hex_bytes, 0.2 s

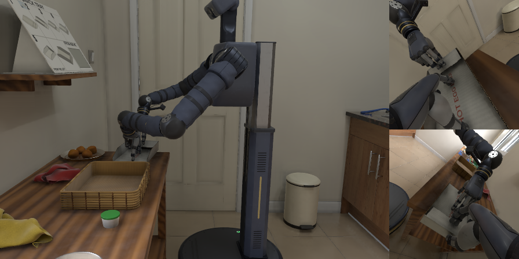R -262 381 1588, 0 100 -2, -11 -2 -99, 27, tips 15 26 125, 24 68 126, 6 68 125, -10 40 66, -22 39 60. L -274 416 1441, -1 100 2, -3 2 -100, 96, tips 16 10 122, 24 -105 124, 6 -107 125, -10 -40 67, -21 -39 60. Base. Camera 430, 0 20 98, 100 -1 0

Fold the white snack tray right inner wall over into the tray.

800800800800800800B6D80080080080080080080080080080080080080080080080080080080080080019E800800800800800800800800800800800800800800800800800800
